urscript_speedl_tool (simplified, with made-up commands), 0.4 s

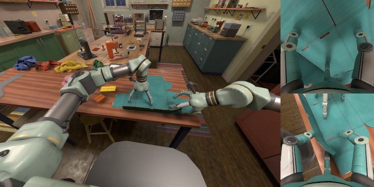R 189 385 326, -63 68 38, 74 37 57, 72, tips 0 -44 147, 38 22 147, -38 22 147. L 7 449 439, 0 100 0, 19 0 98, 142, tips 0 82 147, 71 -41 147, -71 -41 146. Base. Camera 464, 0 68 73, 100 0 0

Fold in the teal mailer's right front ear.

right: speedl(in_tool([0.082, -0.033, 0.073, 0.38, -0.02, -0.30]), a=5)
right: rq_move(125)
right: set_thumb([0.000, 0.000, 0.000])
right: set_index([0.000, 0.000, 0.000])
right: set_middle([0.000, 0.000, 0.000])
left: speedl(in_tool([0.000, 0.001, 0.000, 0.00, 0.00, 0.00]), a=5)
left: rq_move(17)
left: set_thumb([0.000, 0.000, 0.000])
left: set_index([0.000, 0.000, 0.000])
left: set_middle([0.000, 0.000, 0.000])
set_base([0.000, 0.000, 0.000])
